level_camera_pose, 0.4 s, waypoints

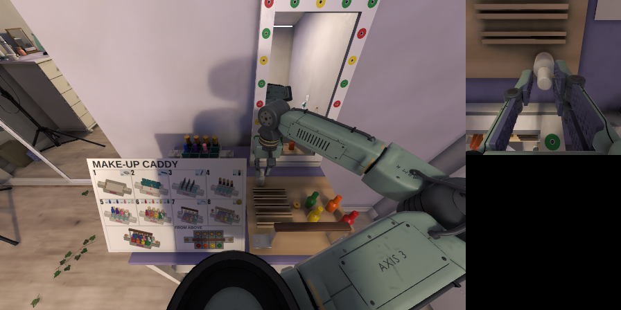R 116 467 394, 0 100 0, -100 0 1, 26. Base. Camera 555, 0 70 72, 100 0 0
R529617349500600500400500501026 B500500500

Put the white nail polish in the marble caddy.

R529617349500600500400500501011
